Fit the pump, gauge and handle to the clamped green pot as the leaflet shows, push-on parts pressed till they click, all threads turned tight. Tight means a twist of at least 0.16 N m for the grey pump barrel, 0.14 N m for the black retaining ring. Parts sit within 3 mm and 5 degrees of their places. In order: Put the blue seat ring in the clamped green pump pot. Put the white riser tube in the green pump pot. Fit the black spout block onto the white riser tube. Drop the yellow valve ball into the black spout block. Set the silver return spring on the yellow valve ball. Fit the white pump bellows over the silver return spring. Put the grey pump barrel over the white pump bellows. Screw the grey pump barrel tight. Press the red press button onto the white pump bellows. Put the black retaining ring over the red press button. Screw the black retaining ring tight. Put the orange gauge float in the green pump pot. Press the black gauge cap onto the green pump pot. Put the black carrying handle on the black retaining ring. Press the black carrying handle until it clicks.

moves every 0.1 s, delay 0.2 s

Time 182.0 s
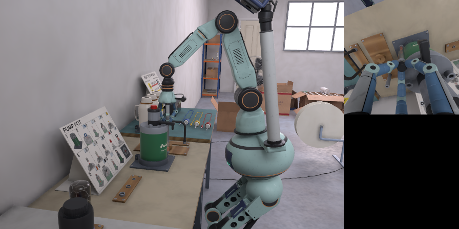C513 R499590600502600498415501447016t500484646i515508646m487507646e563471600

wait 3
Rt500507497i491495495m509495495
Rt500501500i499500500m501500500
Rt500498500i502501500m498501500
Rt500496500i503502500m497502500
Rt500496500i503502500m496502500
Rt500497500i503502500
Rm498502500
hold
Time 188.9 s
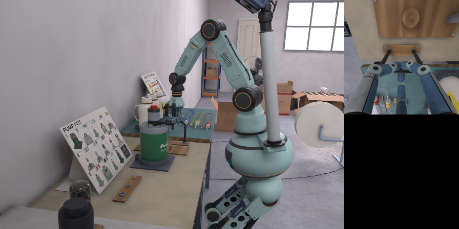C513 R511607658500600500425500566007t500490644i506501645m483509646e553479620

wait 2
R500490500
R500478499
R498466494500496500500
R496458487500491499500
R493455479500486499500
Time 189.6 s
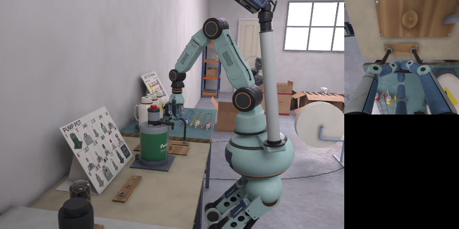C513 R510598657500600500424500565007t500490644i506501645m483509646e558475616

R490455473500482499500i486496492m516493493
R489456470500480499500
R489456470500480499500
R489455470499480499500
R489456470499479499500
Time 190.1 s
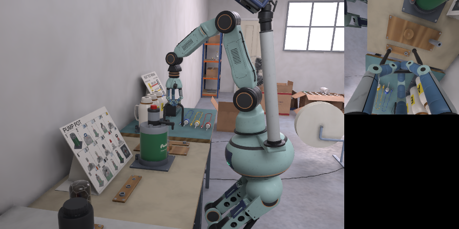C513 R505574644501600501407501537007t500491644i506501645m483509646e570469605

R489456470499479500500
R489456470499479500500i486497492
R489455470500479499500
R489457471500479499500
R489457470499479500500m516492492
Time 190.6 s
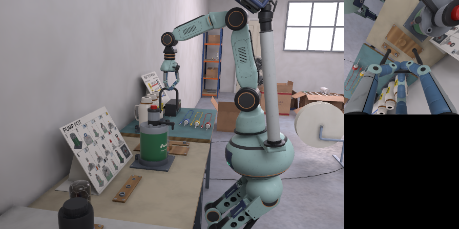C513 R499549627501600502400501498007t500491644i506501645m483509646e578467600

R488459467499478500500
R486466462499475500500
R484475457499473500500
R482486453498473499500
R482495451498474500500
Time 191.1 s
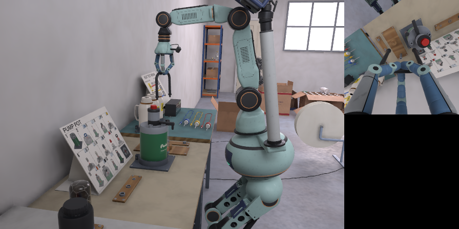C513 R491529608501600502411501454007t500491644i506501645m483509646e577467599

R485506459499479500500
R489515470499485500500
R493526483499491500500
R497534494
R500536499i486497493
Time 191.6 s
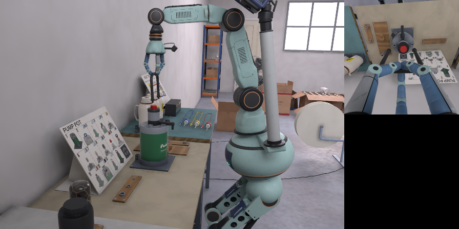C513 R483534589501600501432501427007t500491644i506501645m483509646e569469598

R500535500499500501500
R500530500
R500523500
R500513500
hold
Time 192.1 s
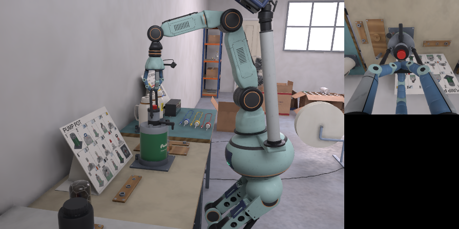C513 R483551589500600500432500426007t500491644i506501646m483509646e567470598

hold
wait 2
R501501500500500501500
R502502500500500503500
R502503499501500503500
R502503499501500503500
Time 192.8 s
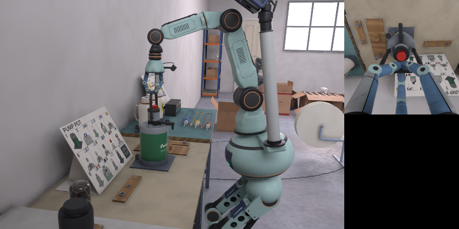C513 R483553589499600500432499426007t500491644i506501646m483509646e568469598

R501504499
R500505500500500501500
R500505500
R500505501
R500505500
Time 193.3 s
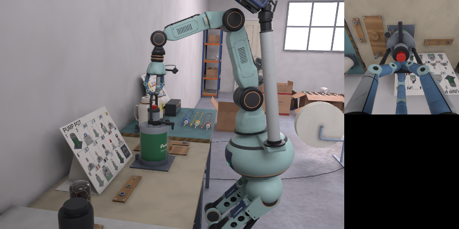C513 R484555589495600501432498426007t500491644i506501646m483509646e570469598

R500505500
R500505500
R500504500i486498492m516491491
R500504500
R500505500
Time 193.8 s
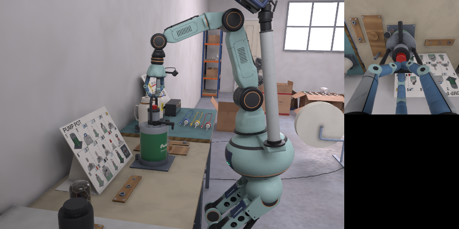C513 R484558589495600501432498426007t500491644i506501646m483509646e569469598

R500504500
hold
hold
Rt500505497i490498495m512494494
Rt500502499i497500498m504498498
Rt500499500i501501500m499500500
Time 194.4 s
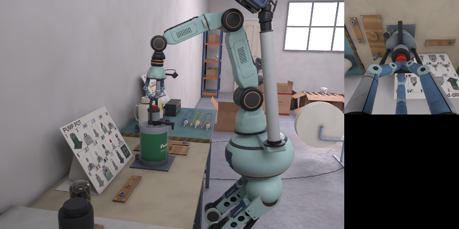C513 R484559589495600501432497426009t500490644i507502645m481510646e569469598

Rt500497500i503502500m498501500
Rt500495500i503502500m497502500
Ri503502500
Rt500498500
Ri502501500m502499500
R500499500t500498501i506505501m504498500
R499494500t500496502i506505501m504498500
R498489501m503499500
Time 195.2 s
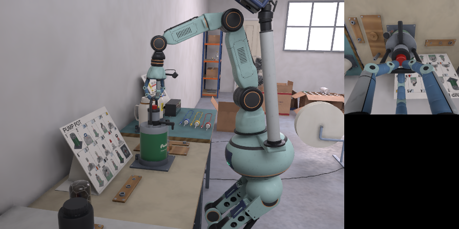C513 R484559589495600501432498426017t500485644i511504645m480511646e569469598

R496488501
R496489501i501501500
R497494500t500499500i501501500
hold
hold
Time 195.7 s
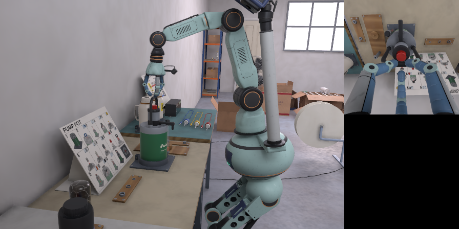C513 R482554589495600501432497426022t500482646i516509646m483509646e569469598

Rt500504500i496498500m504498500
hold
Rt500504500i496498500m504498500
Rt500504500i496498500m504498500
Rt500504500i496498500m504498500
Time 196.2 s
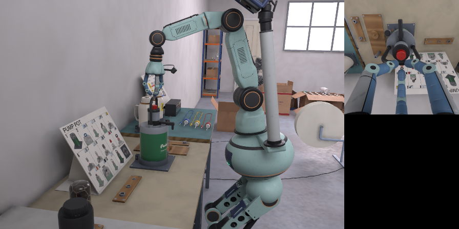C513 R482554589495600501432497426015t500485646i513508646m487507646e569469598

Rt500504500i496498500m504498500
Rt500504500i496498500m504498500
Rt500504500i496497500m504498500
Rt500504500i495497500m504498500
Rt500504500i495497500m505497500
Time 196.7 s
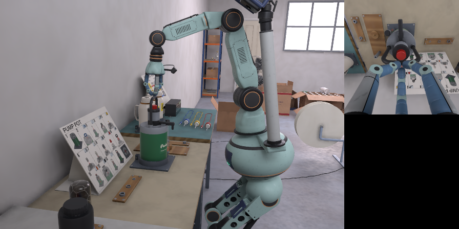C513 R482554589495600501432497426002t500491646i508505647m492505647e569469598

Rt500503498i495497497m505497497
Rt500505498i494496496m506496496
Ri493496496m506496496
Rm506497497
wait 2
R500502500
R500504500
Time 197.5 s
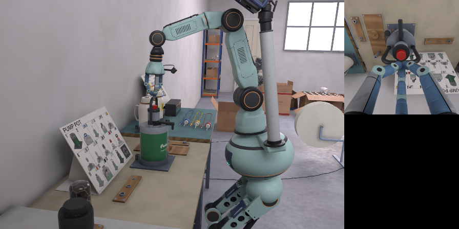C513 R482554589495600501432497426000t500493647i506504647m493504647e569469598

R500505500
R500505500
R500506500t500511495i487492492m514492492
R500508500t500524484i471483475m530483475
R499509501t500534471i460476454m541477454
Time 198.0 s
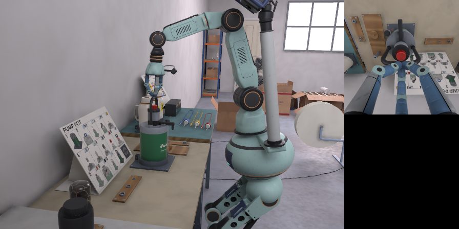C513 R482555589495600501432497426000t500493647i505504647m493504647e569469598

R499510501t500535469i460475451m541476450
R499511501t500532474i462477457m539478456
R499512500t500528478i465478464m536479463
R499514501t500525482i468480470m533481469
R499515501t500522486i472482476m529483475
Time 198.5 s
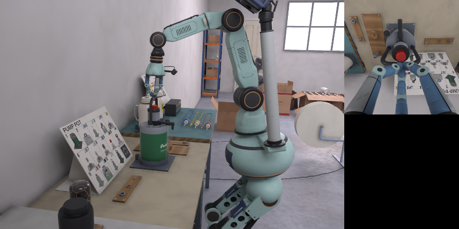C513 R482555589494600501432497426000t500495645i504504646m494503646e569469598

R498501500500500499500t500518489i476485481m525485480
Rt500514492i480487486m521488485
R499502500t500513492i482488487m519489487
Rt500515491i481488486m520489485
Ri480487485m521488485
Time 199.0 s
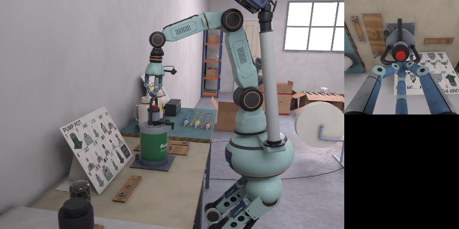C513 R482555589495600501432497426000t500494646i505504646m494503647e569469598

Rt500516490i479487484m522487483
R501500501t500517489i478486483m523487482
R502492501t500518489i477486482m524486481
R506482501500501501500t500517489i478486482m524487482
R518477502499501505500t500506494i489492490m512493489
R532477504498500509500t500487499i509504498m493505497
R543480505498499512500t500476501i521512501m480512500
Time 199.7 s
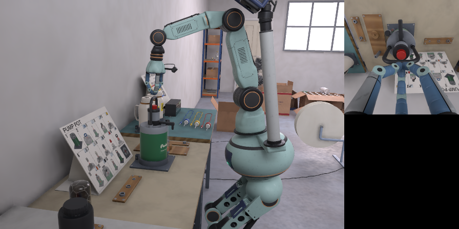C513 R484550589493600501432496427000t500494646i505504646m494503647e576468598

R548483506497499513500t500478502i521512502m480513502
R547486506497500513500t500486501
R542488505497500512500
R532490504498500508500
R521494503499500505500i501501500
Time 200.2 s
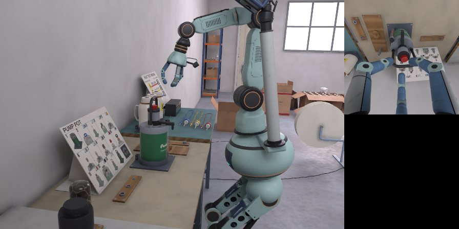C513 R507541591469595496436477427044t500469647i525515647m474515647e615467602

R509497501
R502499500
hold
hold
hold
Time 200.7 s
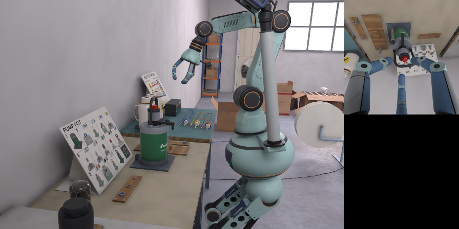C513 R514538592463593495438471427047t500468646i527516647m473516647e624469603

hold
hold
hold
hold
hold
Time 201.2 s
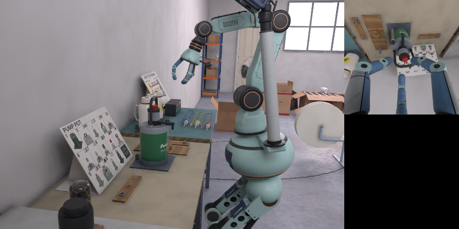C513 R514538592463593495438471427047t500468646i527516647m473516647e624469603

hold
hold
hold
hold
hold
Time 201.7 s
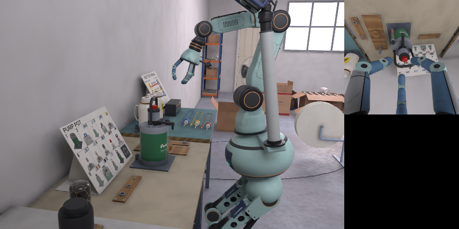C513 R514538592463593495438471427047t500468646i527516647m473516647e624469603

done
